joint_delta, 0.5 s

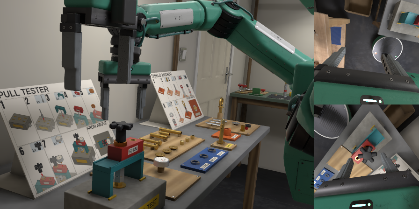R joints 124 -14 -106 70 -51 81 113, 499 224 237, 0 0 -100, 60 80 0, 73. L joints 16 120 7 112 126 -100 23, 377 475 348, 0 0 -100, 0 -100 0, 110. Torso joints 573. Camera 83 871 403, 45 -88 -18, -88 -46 6

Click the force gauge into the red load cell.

R458656556650411533071497 L500499499500500500500500
